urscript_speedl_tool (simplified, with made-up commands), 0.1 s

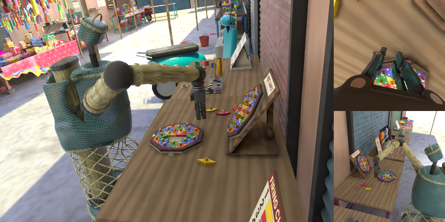R 91 631 1283, -2 100 -1, 5 -1 -100, 26. Base. Camera 707, -6 41 91, 99 15 0

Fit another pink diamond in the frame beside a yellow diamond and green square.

speedl(in_tool([0.175, -0.136, 0.004, 0.00, -0.01, 0.18]), a=5)
rq_move(196)
set_base([0.000, 0.000, 0.00])
